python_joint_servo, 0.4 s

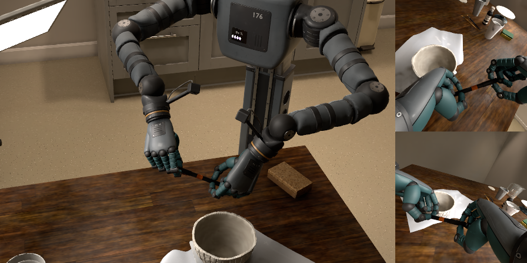R joints 79 24 -87 77 -110 34 -141, 573 54 135, 3 41 -91, 88 42 22, 0, tips 18 34 106, 19 58 109, 5 33 79, -10 43 55, -22 37 54. L joints 66 52 -73 92 78 -47 78, 536 122 112, -4 -75 -66, -88 -28 38, 0, tips 18 -38 106, 19 -57 108, 6 -44 66, -10 -40 59, -22 -38 92. Torso joints 673. Camera 1464 578 1012, -71 -38 -59, -50 87 4
right.servo_j([1.374, 0.415, -1.510, 1.351, -1.929, 0.591, -2.462])
right.gripper.move(0.000)
right.move_thumb(0.018, 0.034, 0.106)
right.move_index(0.019, 0.058, 0.109)
right.move_middle(0.005, 0.033, 0.079)
right.move_ring(-0.010, 0.043, 0.055)
right.move_little(-0.022, 0.037, 0.054)
left.servo_j([1.152, 0.916, -1.278, 1.609, 1.363, -0.813, 1.355])
left.gripper.move(0.000)
left.move_thumb(0.018, -0.038, 0.106)
left.move_index(0.019, -0.057, 0.108)
left.move_middle(0.006, -0.044, 0.066)
left.move_ring(-0.010, -0.040, 0.059)
left.move_little(-0.022, -0.038, 0.092)
torso.move(0.673)

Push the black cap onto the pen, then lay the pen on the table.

right.servo_j([1.375, 0.416, -1.509, 1.349, -1.924, 0.591, -2.466])
right.gripper.move(0.013)
right.move_thumb(0.016, 0.022, 0.106)
right.move_index(0.017, 0.070, 0.108)
right.move_middle(0.006, 0.038, 0.078)
right.move_ring(-0.010, 0.042, 0.058)
right.move_little(-0.021, 0.037, 0.056)
left.servo_j([1.150, 0.919, -1.277, 1.609, 1.367, -0.811, 1.349])
left.move_thumb(0.020, -0.049, 0.097)
left.move_index(0.022, -0.043, 0.099)
left.move_ring(-0.010, -0.040, 0.060)
left.move_little(-0.020, -0.040, 0.094)
